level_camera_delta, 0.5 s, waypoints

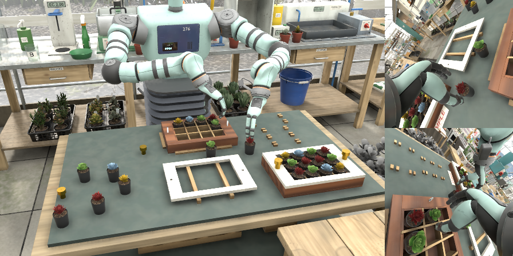R 79 586 1159, 0 100 0, 83 0 -57, 51, tips 13 8 104, 18 71 105, 3 71 105. L 200 593 1039, 0 100 1, 31 -1 95, 58, tips 13 -4 105, 18 -75 106, 3 -75 105. Base. Camera 699, 0 49 87, 100 0 0

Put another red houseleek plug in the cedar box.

R324463463500543500500t500500500i500501500m500500500 L498500498499500500501t500500500i500500500m500500500 B500500500
